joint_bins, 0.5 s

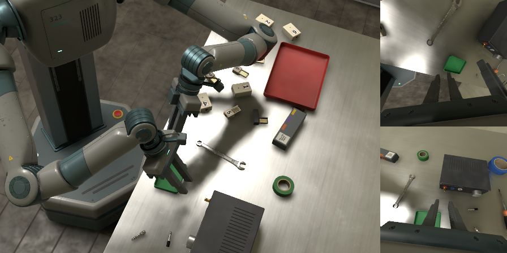R joints 63 15 -58 108 -131 97 38, 642 40 91, 40 29 -87, 57 -82 0, 30. L joints 58 40 -52 133 74 -93 -29, 491 94 91, 17 -41 -90, 91 -27 30, 22. Torso joints 675. Camera 1147 -382 1393, -42 35 -84, 56 82 6

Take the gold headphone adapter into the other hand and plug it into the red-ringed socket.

129 129 129 131 130 131 130 59 128 128 128 128 128 128 128 44 128
